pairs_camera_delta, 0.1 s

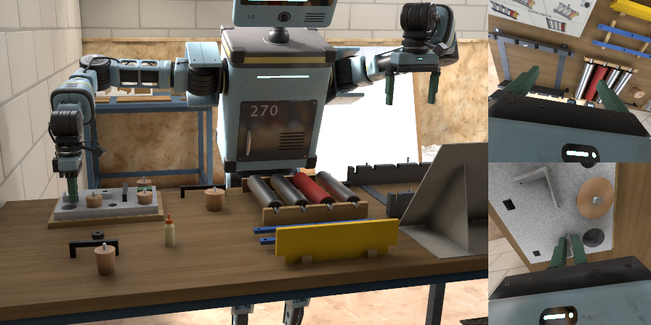R -475 96 1357, -1 96 27, 21 26 -94, 13. L 436 -165 1274, 0 96 27, -98 6 -19, 110. Base. Camera 1363, 1 -96 -27

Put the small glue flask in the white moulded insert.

R: position x=+0 y=-4 z=-1 rotation rx=+0.0 ry=+0.0 rz=-0.1 | base forward=+0 left=+0 turn_left=+0.0
